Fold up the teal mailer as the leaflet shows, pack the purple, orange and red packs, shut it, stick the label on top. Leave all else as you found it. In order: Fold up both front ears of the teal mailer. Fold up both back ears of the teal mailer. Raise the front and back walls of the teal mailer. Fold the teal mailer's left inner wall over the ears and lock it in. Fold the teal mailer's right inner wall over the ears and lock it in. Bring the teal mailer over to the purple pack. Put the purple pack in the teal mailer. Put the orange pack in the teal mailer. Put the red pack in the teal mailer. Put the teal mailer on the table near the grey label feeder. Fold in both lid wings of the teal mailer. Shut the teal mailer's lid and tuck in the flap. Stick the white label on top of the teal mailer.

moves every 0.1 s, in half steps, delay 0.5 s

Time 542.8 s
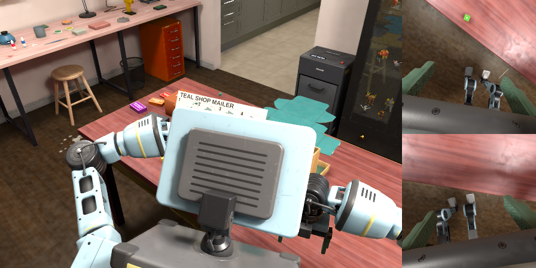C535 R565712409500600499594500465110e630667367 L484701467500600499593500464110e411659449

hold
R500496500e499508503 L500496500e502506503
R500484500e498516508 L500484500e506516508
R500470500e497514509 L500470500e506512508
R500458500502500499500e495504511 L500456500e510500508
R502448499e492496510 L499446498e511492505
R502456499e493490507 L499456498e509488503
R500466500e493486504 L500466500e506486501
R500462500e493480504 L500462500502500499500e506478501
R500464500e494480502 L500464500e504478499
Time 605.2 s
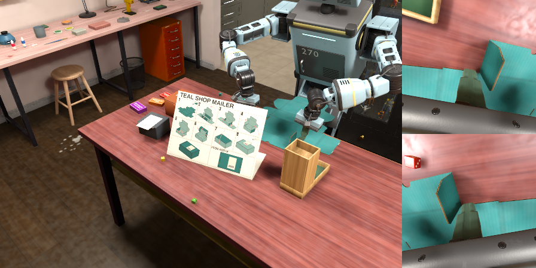C535 R556737620510599491423513562000e531662698 L613736573490599508423487563000e692659565

R537542576506500505500 L568540550494500492500
R519532543 L536532529
R506512513 L511512509
hold
hold
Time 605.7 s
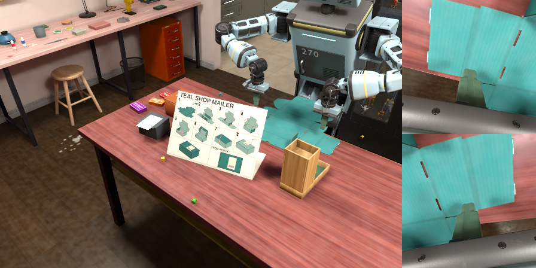C535 R569736652500600499422501563000e527660715 L641735592499600500422499563000e708656563

R496526505 L499526506
R494550509 L498550511
R497546507 L498546511
R503528498 L494528509
R510514490 L490514510
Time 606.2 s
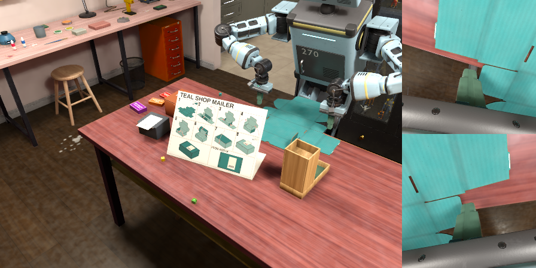C535 R574742662497600501422497563000e527663718 L650741599503600498422504563000e710659564

R514504488 L485504510
R514504488 L488504508
R510502490 L493502504
R505494494498500497500 L495492503502500503500
R505482494497500495500e496486505 L493482504503500505500
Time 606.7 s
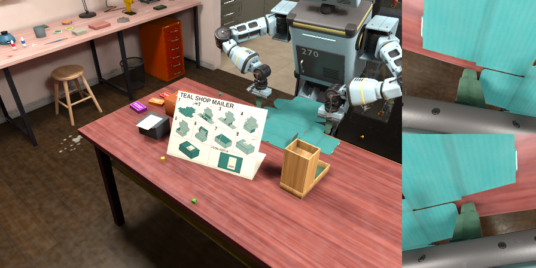C535 R573751663497600502422497563000e527668718 L650750601503600498422504563000e707665564

R508470494496500493500e496480505 L492470506504500507500
R513466491493500493500 L487466509506500508500
R515464487493500493500 L483464511507500510500e506480498
R515468487494500492500 L483466511507500510500
R497492502 L502492496
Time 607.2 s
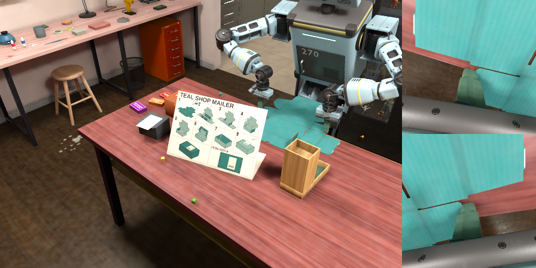C535 R575750662497600502422497563000e528669715 L648750603503600498422504563000e705666565

R476522519499500498500 L523522480500500500500
R478542517502500503500 L520542484497500495500
R493544504503500505500 L505544497497500495500
R507526493501500502500 L493526504500500500500
R512502489494500495500 L487502509504500507500
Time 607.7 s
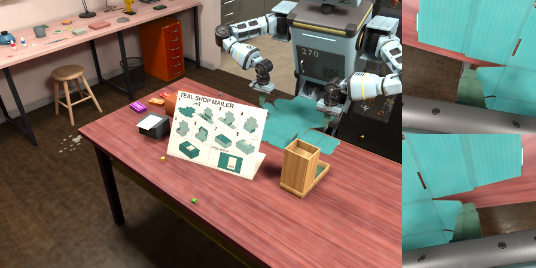C535 R577742660502600499422503563000e527664717 L646741604498600502422497562000e708661564

R515484490482500481500 L486486512516500520500
R515476490473500467500e493486572 L487476513527500533500e575490507
R524468481469498461500 L479470519533502541500e578490512
R534466475470498463500 L467468527530502540500
R546468464478500474500 L453468537520500525500
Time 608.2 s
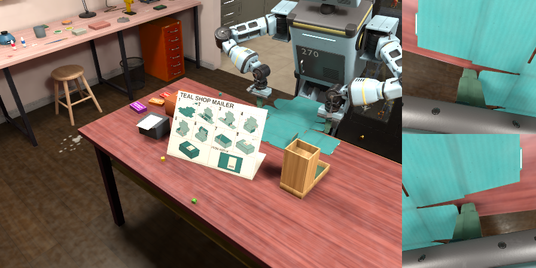C535 R575750662501600500422501563000e527668719 L648749602499600501422499563000e709665565

R548476460 L449474539
R530484473 L466484525502500503500
R512494489
L499498503
hold
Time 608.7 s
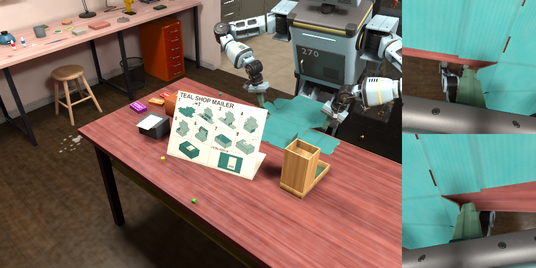C535 R580743659528594478427535559000e527666734 L644743606472593523428464559000e725664567

hold
R520500484504500502500 L477500516498500497500
R542502466506500505500 L458502534496500493500e424506491
R548514460506500508500 L451514538492500491500
R541524465507500510500e518518416 L458526534492500491500
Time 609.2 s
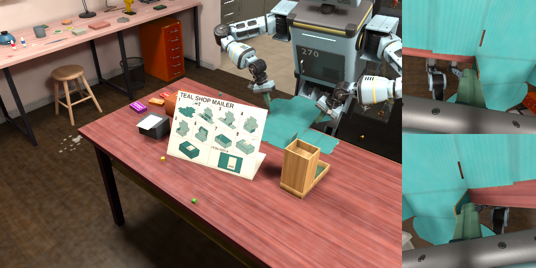C535 R586740653531591474429541557000e527667729 L637739611468591526429459557000e720665566

R536532471506500508500e518520430 L464534529496500493500
R526534478503500505500e518522452 L473534521497500495500
R515528490e510518476 L485526513
Re504506492 L493510507498504501500
R488478508501500502500 L493472504495524506500
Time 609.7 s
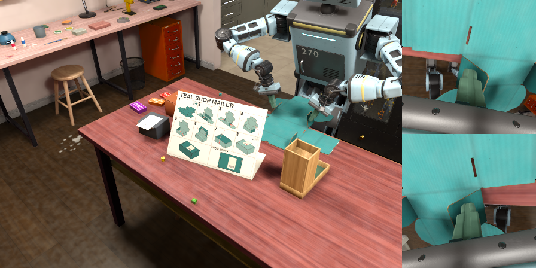C535 R593741648528593477427536559000e528670717 L630740617472593522427464559000e707666565

R471448517502500503500 L491436504488546511512
R443444529510500510500 L485436503485558510500
R418458536515500519500 L481456501485560510527e476452497
R402472537516500520500 L476476497486558512500e476464500
R398484535517500518500 L474488494486558512520
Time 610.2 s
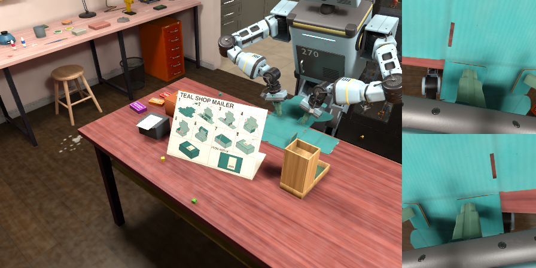C535 R599748643524595480426531560000e531674705 L624747622476595519427469561000e695671566

R396494532516500516500 L474494494485558510500
R394500529514500517500e492474542 L474494494485558513520
R393506527511500517500e496478537 L472496495485560513500
R396510525509500513500e498486536 L473502496485560510513
R401522521 L470520501485558510500
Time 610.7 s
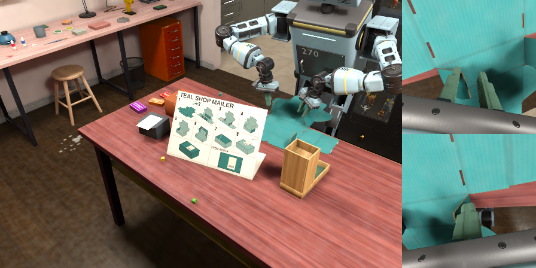C535 R582736651512599489423516562000e527662715 L620734622476595520469473591029e690660565

R411528519502500503500 L467542508485558513504
R447520512 L469562511486552512500e458526516
R483506504 L475570512490542510500
L486558507493524504500
R502500499 L496542505
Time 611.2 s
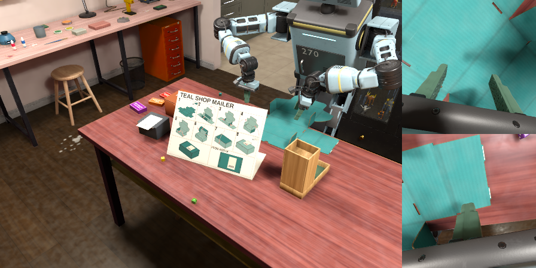C535 R553737658499600501422498563000e525657726 L612733621476595520525486596074e683655567

L498520501
L500520500
hold
hold
hold
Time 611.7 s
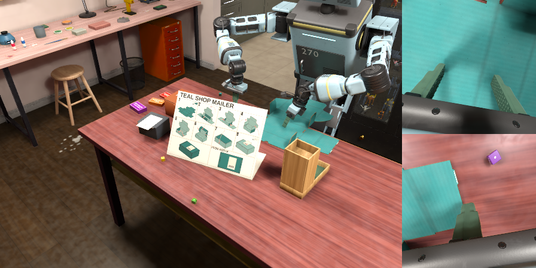C535 R541741661497600502422497563000e526658731 L605749623476595520563500578078e673663571

hold
hold
R496500498
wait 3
R496516501
R492532503
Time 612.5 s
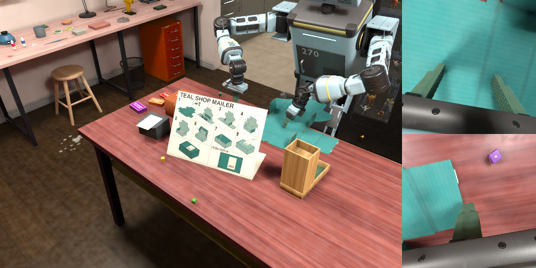C535 R541741661497600502422497563000e526658731 L605749623476595520563500577078e673663571

R491538504
R491536504
R496532501
R502526496
R509514492
R514504488
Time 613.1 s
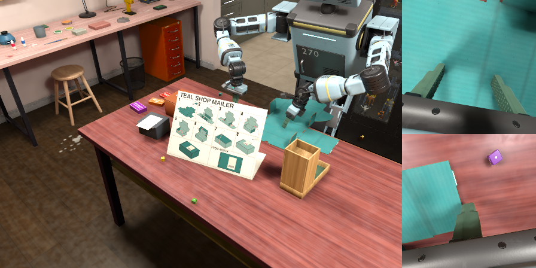C535 R540744661497600502422497563000e526659730 L605749623476595520563500577078e673663571

R512504489
R505502494
R504492495498500497500
R504480495497500495500
R507466493496500493500e498482511
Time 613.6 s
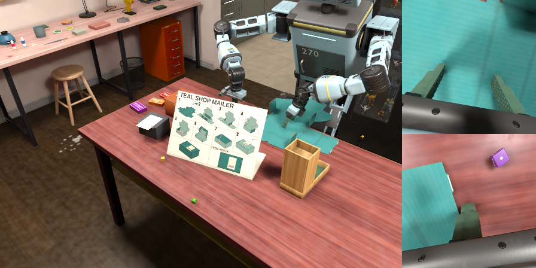C535 R540751661497600502422496563000e526662729 L605749623476595520563500577078e673663571

R511458488494500492500e498480511
R518456483494500492500e498484508
R524456479492500491500e499486506
R533460470490500490500e499488498
R540466466490500490500e499492488
